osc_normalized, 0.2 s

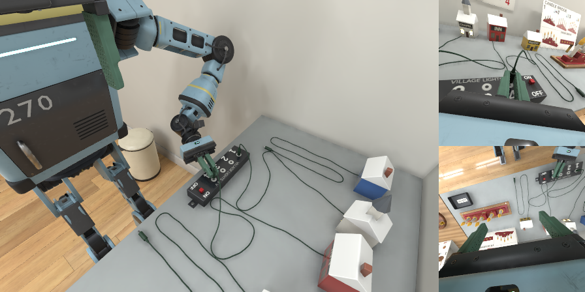R 427 -65 1284, 0 0 -100, 0 100 0, 110. L 383 226 882, 92 -33 -22, -34 -94 0, 10. Base. Camera 662 -116 1390, -44 59 -67, 79 61 2

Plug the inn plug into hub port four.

[0.000, 0.000, 0.000, 0.000, 0.000, 0.000, -1.00, -0.001, 0.000, -0.034, 0.000, 0.000, 0.000, 0.99, 0.000, 0.000, 0.000]
